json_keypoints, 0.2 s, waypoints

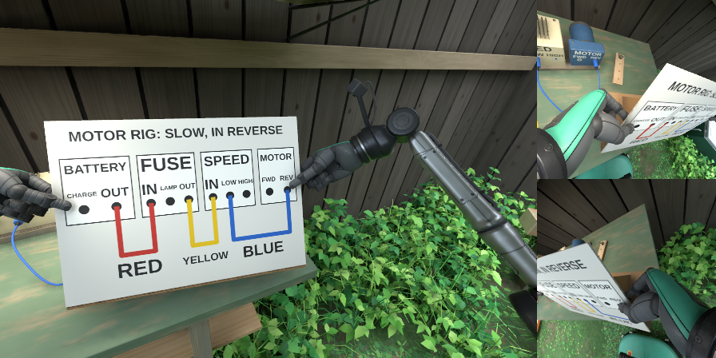R 541 -215 210, -23 87 -45, 86 -3 -50, 0, tips 15 38 124, 17 49 125, 6 45 63, -10 42 56, -22 42 50. L 564 177 210, -30 -85 -43, -86 5 50, 0, tips 15 -38 124, 17 -49 124, 6 -45 63, -10 -42 56, -22 -42 51. Base. Head -18 21. Camera 173 -29 463, 81 -29 -52, -30 -95 6
{"right": {"points": [567.9, -318.5, 263.6, 532.1, -214.2, 215.2, 549.4, -214.9, 205.2], "thumb": [15.5, 37.8, 123.7], "index": [17.0, 49.1, 124.9], "middle": [6.2, 45.3, 62.7], "ring": [-10.4, 42.0, 56.0], "little": [-22.1, 41.8, 50.5]}, "left": {"points": [599.6, 279.4, 261.1, 555.5, 177.4, 214.8, 572.8, 176.5, 204.8], "thumb": [15.3, -38.1, 123.5], "index": [17.1, -49.5, 124.3], "middle": [6.2, -45.3, 62.7], "ring": [-10.3, -42.2, 55.8], "little": [-22.1, -42.3, 50.8]}, "base": [0.0, 0.0, 0.000], "head": [-0.315, 0.366]}

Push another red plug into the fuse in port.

{"right": {"points": [568.5, -276.1, 263.5, 530.9, -172.0, 216.0, 548.5, -172.3, 205.8], "thumb": [19.5, 69.4, 107.8], "index": [24.0, 18.0, 105.9], "middle": [6.3, 45.3, 62.6], "ring": [-10.7, 42.2, 55.9], "little": [-21.7, 41.8, 50.3]}, "left": {"points": [592.3, 323.9, 261.7, 548.9, 221.5, 215.5, 566.5, 220.7, 205.3], "thumb": [19.2, -69.1, 107.9], "index": [22.8, -21.1, 106.7], "middle": [6.3, -44.4, 63.2], "ring": [-10.6, -42.4, 55.7], "little": [-21.7, -42.3, 50.6]}}
